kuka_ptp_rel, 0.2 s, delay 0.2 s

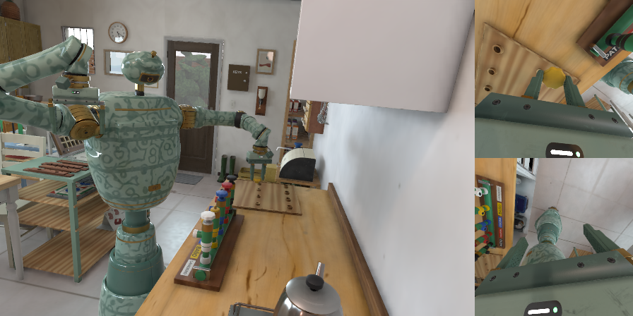R joints 150 75 -102 126 -115 154 -157, 251 -331 442, 0 0 -100, -50 -87 0, 110. L joints 85 76 -87 112 119 -105 32, 390 395 183, 0 0 -100, -59 -80 0, 41. Torso joints 443. Base. Camera 1135 -684 619, -61 75 -26, 76 64 8

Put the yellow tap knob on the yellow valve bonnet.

R: PTP_REL {A1 0.33, A2 -0.17, A3 -0.13, A4 -0.31, A5 -0.20, A6 0.41, A7 -0.44}
L: PTP_REL {A1 3.18, A2 -7.67, A3 -1.26, A4 -2.67, A5 2.51, A6 -1.66, A7 5.76}
L: GRIP(30.6)
SET_torso({t1 -1.8})
